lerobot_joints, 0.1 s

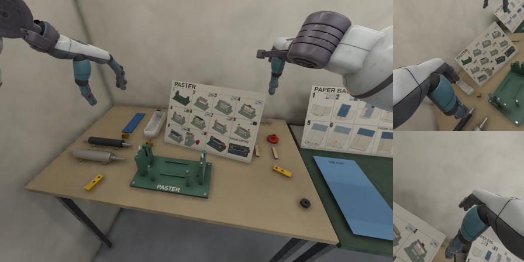R joints 117 66 -73 122 32 -83 73, 779 -346 1156, 46 -17 -87, 82 -30 49, 119, tips 21 -14 152, 30 130 154, 6 130 155. L joints 98 51 -40 110 75 -83 9, 738 214 1136, 11 -1 -99, -78 62 -9, 85, tips 22 -6 154, 30 -111 155, 6 -113 154. Torso joints 397. Base. Head -7 39. Camera 235 -10 1359, 77 -9 -63, -11 -99 0
{"right_j1.pos": 116.8, "right_j2.pos": 65.7, "right_j3.pos": -73.3, "right_j4.pos": 122.0, "right_j5.pos": 31.9, "right_j6.pos": -83.3, "right_j7.pos": 73.2, "right_grip.pos": 100, "right_thumb_x.pos": 21.3, "right_thumb_y.pos": -13.6, "right_thumb_z.pos": 151.9, "right_index_x.pos": 29.9, "right_index_y.pos": 129.6, "right_index_z.pos": 153.6, "right_middle_x.pos": 5.8, "right_middle_y.pos": 130.3, "right_middle_z.pos": 154.5, "left_j1.pos": 97.7, "left_j2.pos": 51.3, "left_j3.pos": -40.3, "left_j4.pos": 110.4, "left_j5.pos": 75.1, "left_j6.pos": -83.4, "left_j7.pos": 9.3, "left_grip.pos": 71, "left_thumb_x.pos": 21.7, "left_thumb_y.pos": -6.5, "left_thumb_z.pos": 153.6, "left_index_x.pos": 29.7, "left_index_y.pos": -110.9, "left_index_z.pos": 154.9, "left_middle_x.pos": 5.9, "left_middle_y.pos": -112.9, "left_middle_z.pos": 154.5, "t1.pos": 396.8, "forward.pos": 0.0, "left.pos": 0.0, "turn_left.pos": 0.0, "pan.pos": -6.5, "tilt.pos": 38.8}

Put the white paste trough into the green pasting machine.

{"right_j1.pos": 116.8, "right_j2.pos": 65.7, "right_j3.pos": -73.3, "right_j4.pos": 121.9, "right_j5.pos": 31.9, "right_j6.pos": -83.2, "right_j7.pos": 73.2, "right_grip.pos": 100, "right_thumb_x.pos": 21.2, "right_thumb_y.pos": -13.5, "right_thumb_z.pos": 151.9, "right_index_x.pos": 30.0, "right_index_y.pos": 129.5, "right_index_z.pos": 153.6, "right_middle_x.pos": 5.7, "right_middle_y.pos": 130.2, "right_middle_z.pos": 154.5, "left_j1.pos": 96.2, "left_j2.pos": 46.2, "left_j3.pos": -41.2, "left_j4.pos": 100.6, "left_j5.pos": 79.0, "left_j6.pos": -78.4, "left_j7.pos": -10.7, "left_grip.pos": 68, "left_thumb_x.pos": 21.7, "left_thumb_y.pos": -9.5, "left_thumb_z.pos": 153.6, "left_index_x.pos": 29.7, "left_index_y.pos": -110.0, "left_index_z.pos": 154.9, "left_middle_x.pos": 5.9, "left_middle_y.pos": -111.0, "left_middle_z.pos": 154.5, "t1.pos": 397.0, "forward.pos": -0.1, "left.pos": 0.0, "turn_left.pos": 0.0, "pan.pos": -6.5, "tilt.pos": 38.8}
